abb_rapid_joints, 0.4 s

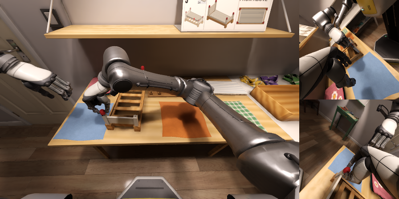R joints 75 13 -53 118 74 -79 17, 408 211 931, -1 0 -100, -10 100 0, 8, tips 16 33 134, 17 67 136, 7 48 72, -11 45 64. L joints 8 98 14 120 134 -76 -57, 445 395 982, 14 0 -99, -1 100 0, 49, tips 13 -18 134, 25 -84 135, 6 -83 135, -11 -84 131. Torso joints 575. Base. Head 0 45. Camera 135 3 1276, 70 0 -71, 0 -100 0
T_ROB_R: MoveAbsJ [75.4,13.0,-52.8,117.9,74.3,-79.4,16.9], vmax, fine, tool0;
T_ROB_R: g_MoveTo 8.1;
T_ROB_R: Set_thumb [15.7,33.1,134.0];
T_ROB_R: Set_index [17.0,66.8,135.8];
T_ROB_R: Set_middle [7.3,48.1,71.5];
T_ROB_R: Set_ring [-10.8,44.7,63.8];
T_ROB_L: MoveAbsJ [7.6,97.7,14.0,120.4,133.5,-75.8,-56.8], vmax, fine, tool0;
T_ROB_L: g_MoveTo 49.0;
T_ROB_L: Set_thumb [13.3,-18.3,134.2];
T_ROB_L: Set_index [24.8,-83.5,135.5];
T_ROB_L: Set_middle [6.4,-83.4,135.2];
T_ROB_L: Set_ring [-11.1,-84.2,131.4];
Set_torso [575.0];
Set_base [0.0,0.0,0.0];
Set_head [0.1,45.0];

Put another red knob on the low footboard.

T_ROB_R: MoveAbsJ [75.3,12.8,-53.0,117.7,74.1,-79.2,16.9], vmax, fine, tool0;
T_ROB_R: g_MoveTo 0.0;
T_ROB_R: Set_thumb [14.8,38.8,132.9];
T_ROB_R: Set_index [17.2,61.3,134.6];
T_ROB_R: Set_middle [7.2,48.1,71.7];
T_ROB_R: Set_ring [-10.8,45.1,63.4];
T_ROB_L: g_MoveTo 48.8;
T_ROB_L: Set_thumb [13.7,-18.7,134.2];
T_ROB_L: Set_index [24.8,-83.4,135.5];
T_ROB_L: Set_middle [6.4,-83.2,135.2];
T_ROB_L: Set_ring [-11.1,-84.0,131.4];
